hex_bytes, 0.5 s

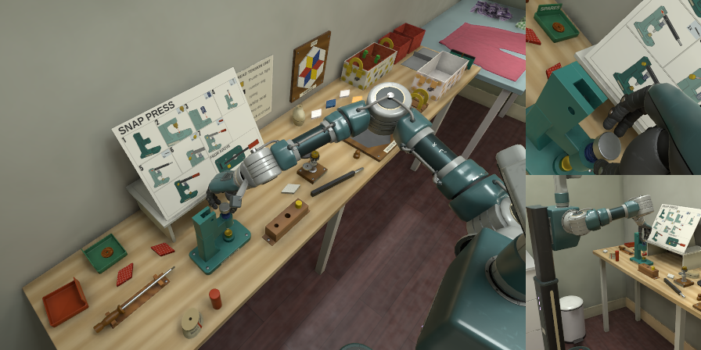R -103 763 562, -2 100 -1, -91 -2 41, 33, tips 15 22 125, 24 71 126, 6 71 125, -10 43 56, -22 41 51. Base. Camera 1771, 1 75 67, 100 -1 0

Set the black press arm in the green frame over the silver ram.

6C072D6F98007FE870BEE80C8A47E77F47BB7F48017C17F48037EC85E8007E7847800800800
